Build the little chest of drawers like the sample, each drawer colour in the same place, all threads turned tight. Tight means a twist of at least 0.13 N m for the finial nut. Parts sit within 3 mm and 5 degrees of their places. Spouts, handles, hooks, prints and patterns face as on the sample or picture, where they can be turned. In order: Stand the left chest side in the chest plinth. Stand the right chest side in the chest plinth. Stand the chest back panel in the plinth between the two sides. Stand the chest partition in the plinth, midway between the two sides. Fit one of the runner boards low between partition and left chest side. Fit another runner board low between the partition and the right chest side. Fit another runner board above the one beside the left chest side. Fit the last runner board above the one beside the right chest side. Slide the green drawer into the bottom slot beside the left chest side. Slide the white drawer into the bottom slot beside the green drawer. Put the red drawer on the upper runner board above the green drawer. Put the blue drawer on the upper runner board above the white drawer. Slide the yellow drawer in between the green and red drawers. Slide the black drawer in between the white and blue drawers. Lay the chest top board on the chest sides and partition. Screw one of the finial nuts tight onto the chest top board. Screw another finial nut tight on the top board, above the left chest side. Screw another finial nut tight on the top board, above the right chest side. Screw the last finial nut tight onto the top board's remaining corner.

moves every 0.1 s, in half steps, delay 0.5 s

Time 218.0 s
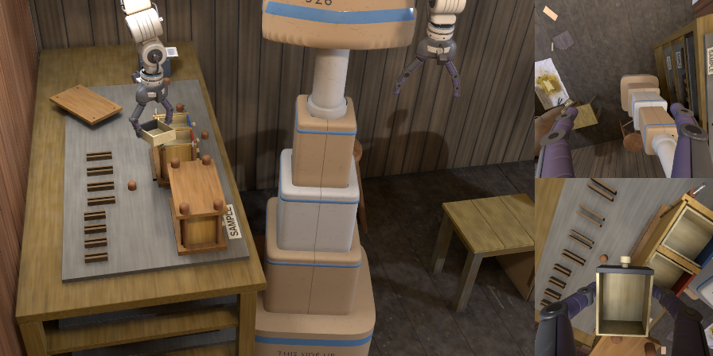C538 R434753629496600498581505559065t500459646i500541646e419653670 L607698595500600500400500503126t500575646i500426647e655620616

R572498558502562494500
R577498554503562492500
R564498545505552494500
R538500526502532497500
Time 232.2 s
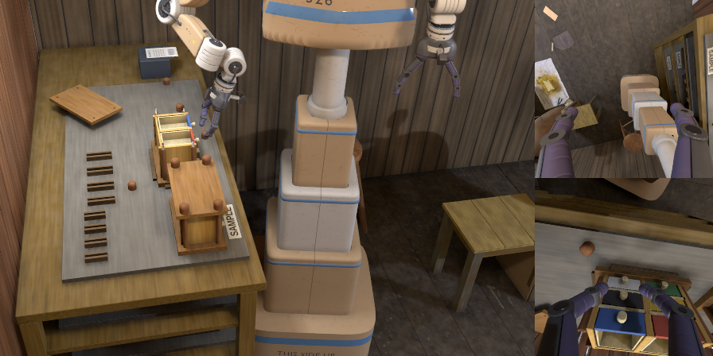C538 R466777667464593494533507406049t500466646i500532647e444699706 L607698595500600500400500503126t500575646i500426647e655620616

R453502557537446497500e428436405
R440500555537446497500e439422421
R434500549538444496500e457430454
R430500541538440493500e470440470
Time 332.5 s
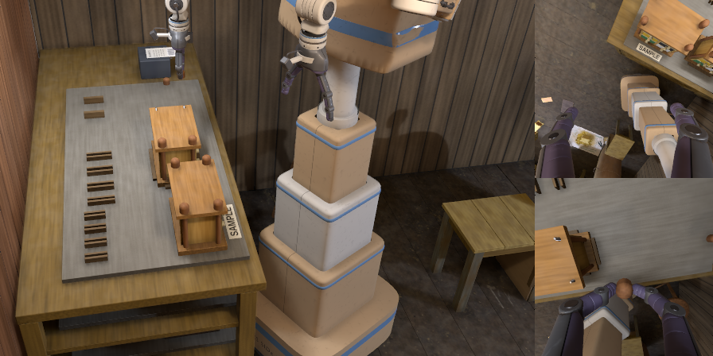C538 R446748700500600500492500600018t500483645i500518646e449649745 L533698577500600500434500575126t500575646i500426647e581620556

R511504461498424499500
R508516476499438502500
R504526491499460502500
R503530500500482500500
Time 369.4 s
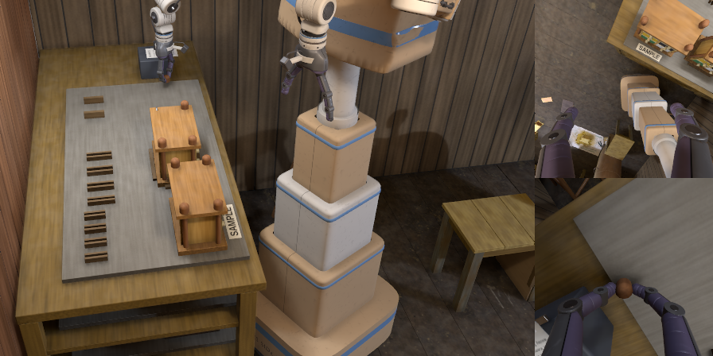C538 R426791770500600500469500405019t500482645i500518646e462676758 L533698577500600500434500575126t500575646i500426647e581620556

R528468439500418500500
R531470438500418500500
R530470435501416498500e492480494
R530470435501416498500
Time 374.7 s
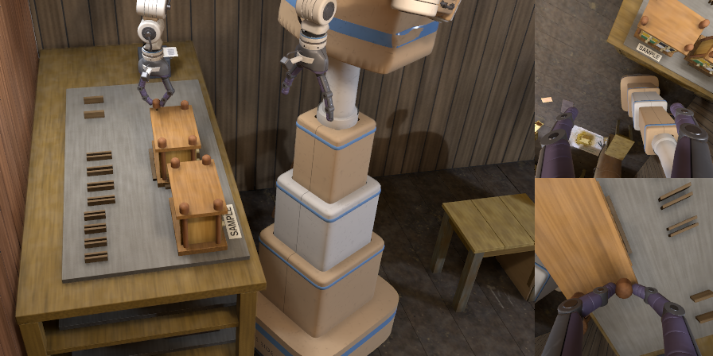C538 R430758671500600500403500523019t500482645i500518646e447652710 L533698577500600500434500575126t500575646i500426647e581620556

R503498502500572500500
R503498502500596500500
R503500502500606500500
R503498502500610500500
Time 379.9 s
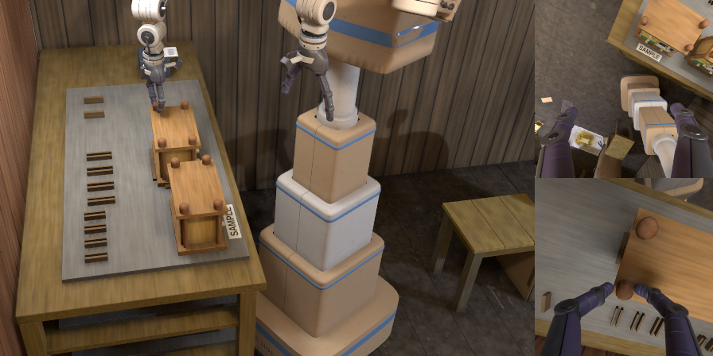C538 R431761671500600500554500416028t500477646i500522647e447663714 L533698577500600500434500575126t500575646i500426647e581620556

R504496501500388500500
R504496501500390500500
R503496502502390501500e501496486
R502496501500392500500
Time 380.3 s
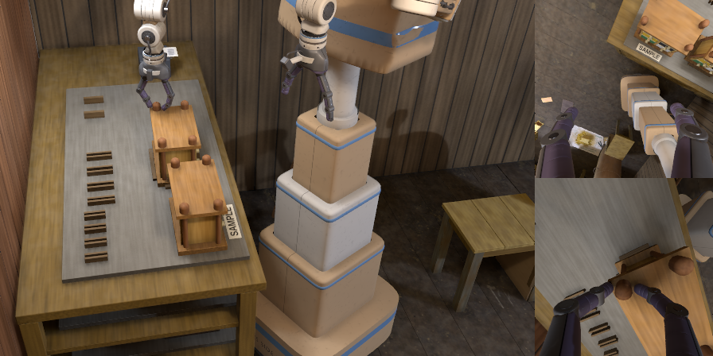C538 R430760671500600500599500483029t500477646i500522647e447659713 L533698577500600500434500575126t500575646i500426647e581620556

R503496500500392500500e502500491
R503496500500390500500e502506494
R503498502500390500500
R503496502500390500500e502500497
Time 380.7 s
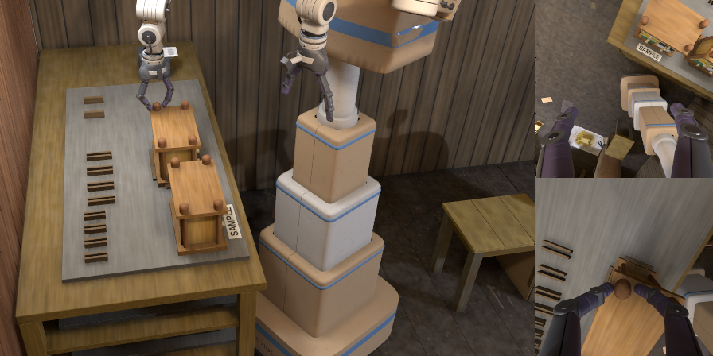C538 R431760671500600500578500562029t500477646i500522647e447655711 L533698577500600500434500575126t500575646i500426647e581620556

R503496500500390500500e502506497
R502496501500390500500
R503496502500390500500
R504496501500390500500
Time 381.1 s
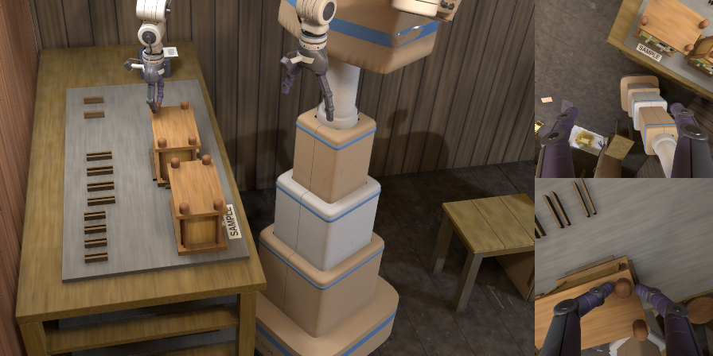C538 R431760671500600500508500600029t500477646i500522647e447654710 L533698577500600500434500575126t500575646i500426647e581620556

R504496501500398500500
R503496500500434500500
hold
hold
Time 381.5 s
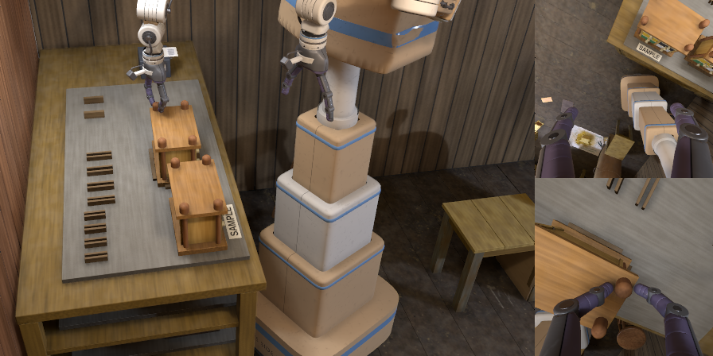C538 R430760671500600500431500573029t500477646i500522647e447654710 L533698577500600500434500575126t500575646i500426647e581620556

hold
Rt500504500i500494500
R502496501
R502496501500504500500t500504500
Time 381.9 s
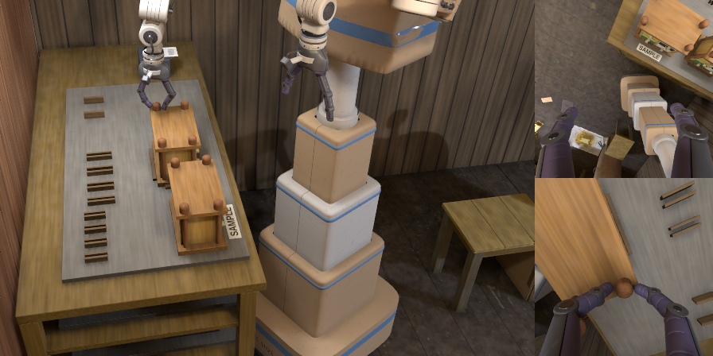C538 R431760671500600500402500522029t500477646i500522647e447650707 L533698577500600500434500575126t500575646i500426647e581620556

R502498501500516500500t500504500i500499499
R503498500500552500500t500502499i500495498
R503496500499590502500t500505498i500490496
R503496502499608502500t500508497i500485495
R503498502500610500500i500486495
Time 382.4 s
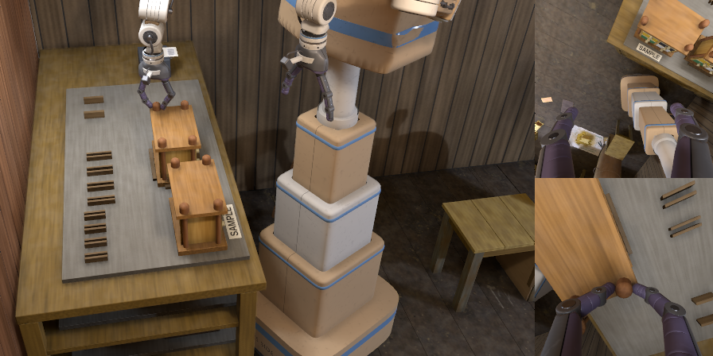C538 R430760671500600500403500523022t500480646i500519647e447650707 L533698577500600500434500575126t500575646i500426647e581620556

R504498501500610500500
R504496501500612500500t500508497i500488496
R504496501500610500500
R503496500500614500500
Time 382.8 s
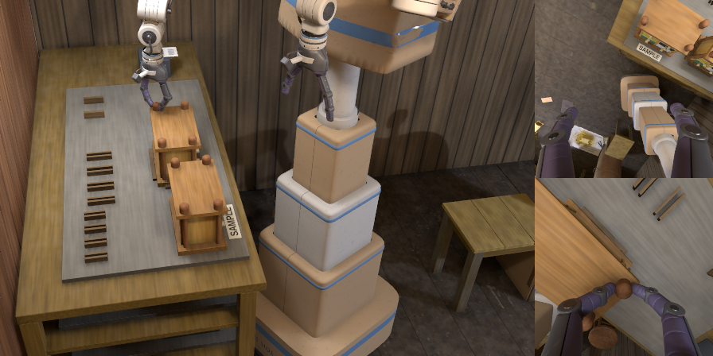C538 R430760671500600500424500565020t500481646i500517646e447652709 L533698577500600500434500575126t500575646i500426647e581620556

R503496500500612500500
R503496500502610501500
R503496500502612501500
R503496500499612502500
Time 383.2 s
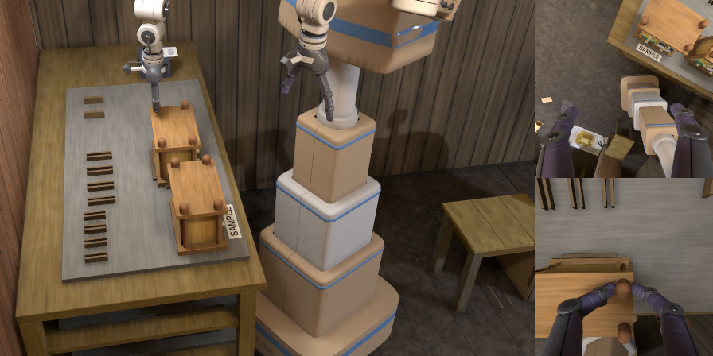C538 R430760671500600500497500600019t500481646i500516646e447657712 L533698577500600500434500575126t500575646i500426647e581620556

R502498501499612502500
R502498501500610500500
R503496500500610500500
R502496501500612500500
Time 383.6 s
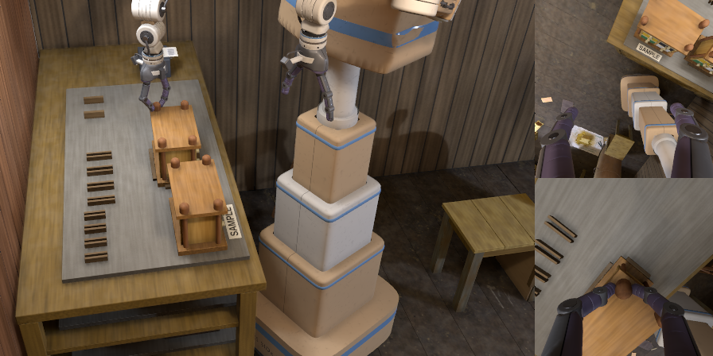C538 R430760671500600501572499569019t500482645i500517646e447661713 L533698577500600500434500575126t500575646i500426647e581620556

R503498502500612500500
R503498502500612503500e504510495
R503496502502610501500
R503496502500610500500e500502493
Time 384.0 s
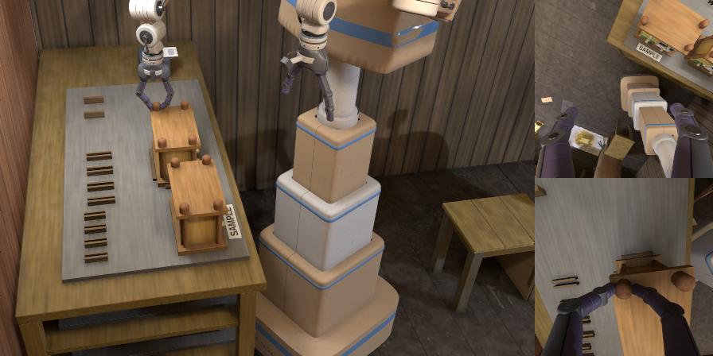C538 R430760671500600500600500492019t500482645i500517646e448666715 L533698577500600500434500575126t500575646i500426647e581620556

R503498502500610500500
R503496502500612500500e500500493
R503496502500612500500e500496493
R503498502499610502500
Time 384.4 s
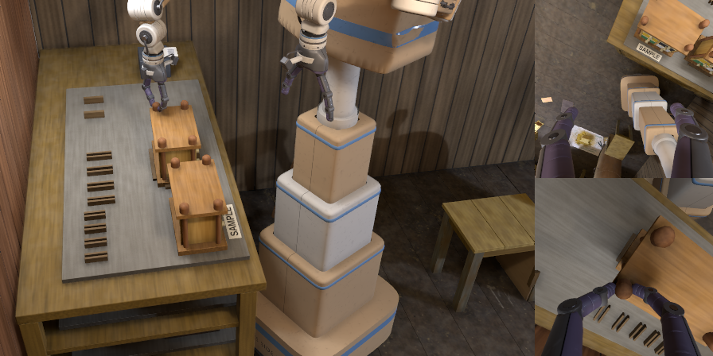C538 R430760671500600500560500420019t500482645i500517647e449669716 L533698577500600500434500575126t500575646i500426647e581620556

R503498502502610501500e502498491
R503496502500612500500
R503496502500612500500
R503498502500612500500
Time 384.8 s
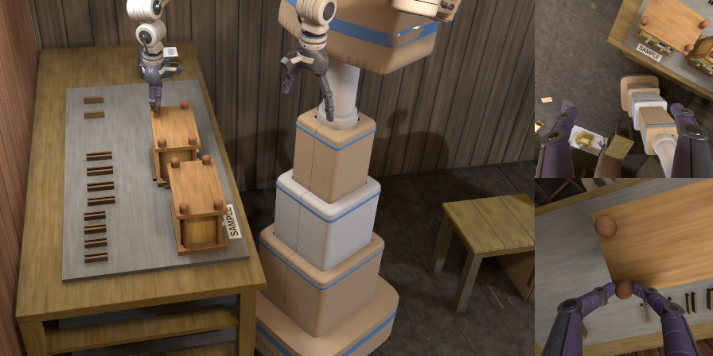C538 R430760671500600500481500402019t500482645i500517647e449669716 L533698577500600500434500575126t500575646i500426647e581620556

R503498502500610500500e505510494
R503496502500604500500
R503496502500566500500
R506498502500522500500
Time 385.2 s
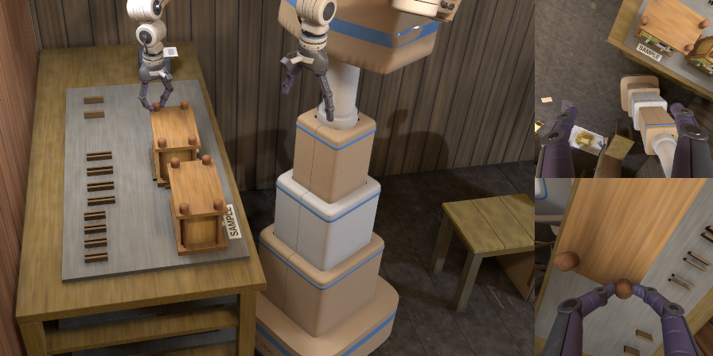C538 R430760671500600500414500449019t500482645i500517647e449670716 L533698577500600500434500575126t500575646i500426647e581620556

hold
R503496502500500500500t500507498i500489496
Ri500487496
Rt500506498i500490497
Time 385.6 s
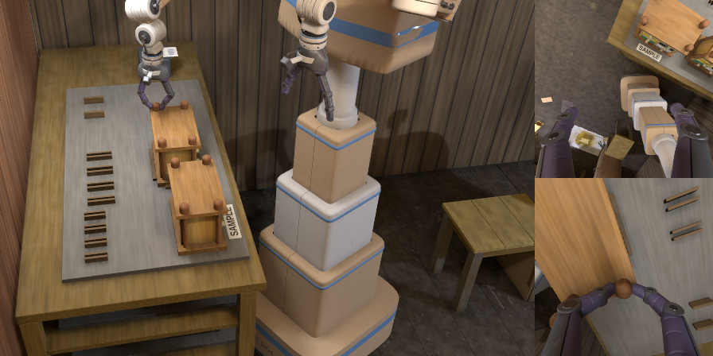C538 R430761671500600500403500522019t500482645i500517646e450672716 L533698577500600500434500575126t500575646i500426647e581620556

R504498501500498500500t500502499i500497499
R504498501500494500500t500499500i500501500
R504496501500482500500t500497500i500503500
R504496501500464500500t500497500i500503500
R504496501500432500500
R504496501500404500500t500500499
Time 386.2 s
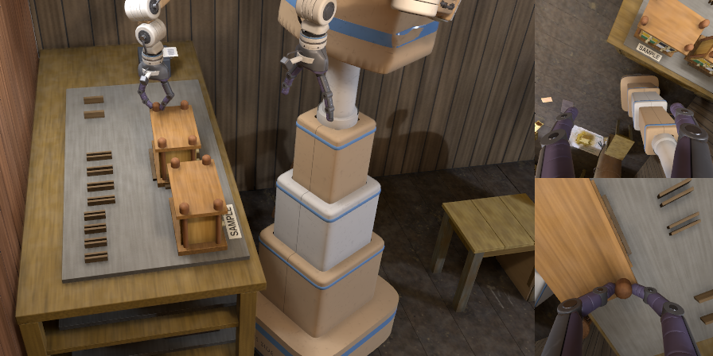C538 R430760671500600500404500527019t500481646i500517647e450673716 L533698577500600500434500575126t500575646i500426647e581620556

R503496500500394500500t500501500
R502496501500392500500t500501500i500502500e496482492
R502496501500390500500t500499501
R504496501500388500500
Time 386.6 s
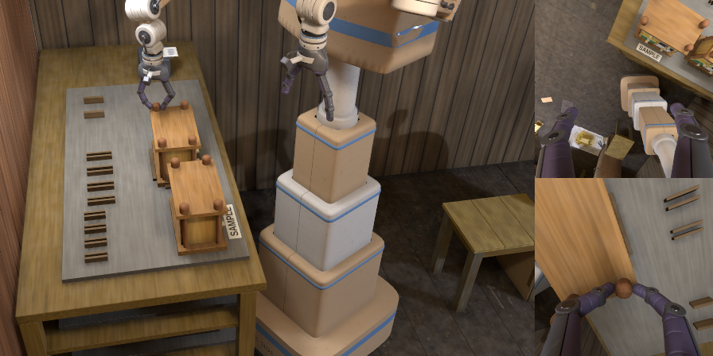C538 R430761671500600500401500513024t500479646i500520647e450672716 L533698577500600500434500575126t500575646i500426647e581620556

R506496499500390500500
R502496501500390500500t500499500
R503496500500388500500e497478488
R504496501500390500500
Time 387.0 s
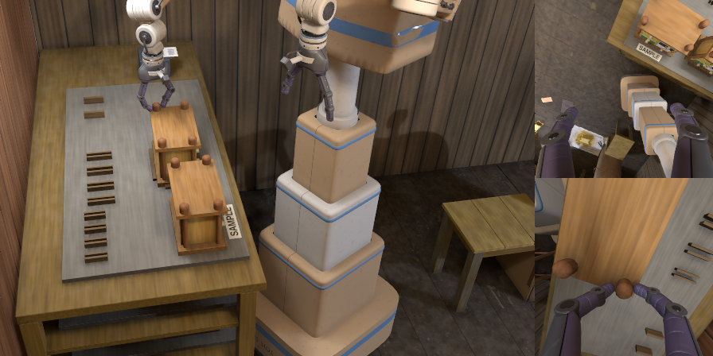C538 R430761671500600501419500441026t500479645i500521647e449670716 L533698577500600500434500575126t500575646i500426647e581620556

R504496501500390500500
R504496501500388500500
R503496502500390500500
R502496501500392500500
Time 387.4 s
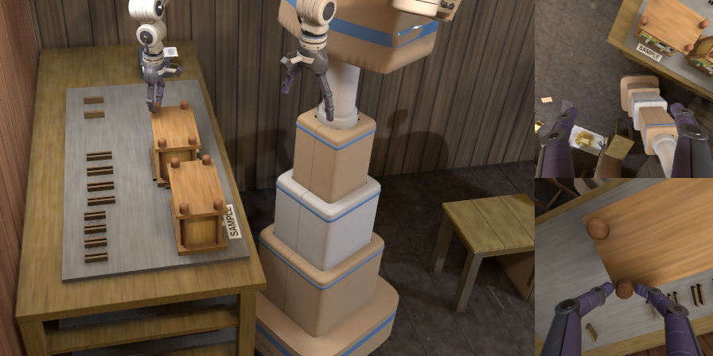C538 R430761671500600500490500401028t500478646i500523647e448666715 L533698577500600500434500575126t500575646i500426647e581620556

R502496501500390500500
R503496500500390500500e498480479
R504496501502390501500
R504496501502392501500
